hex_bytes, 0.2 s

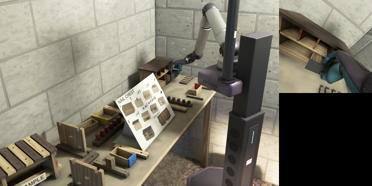R 238 838 2101, -28 96 6, -77 -27 58, 28, tips 15 25 125, 24 68 125, 7 68 125, -10 41 63, -22 40 57. Base. Camera 930, -1 43 90, 100 3 0

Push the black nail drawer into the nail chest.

82E7E97836F57E17B9B53800800800800800800800800800801800814800800800800800800
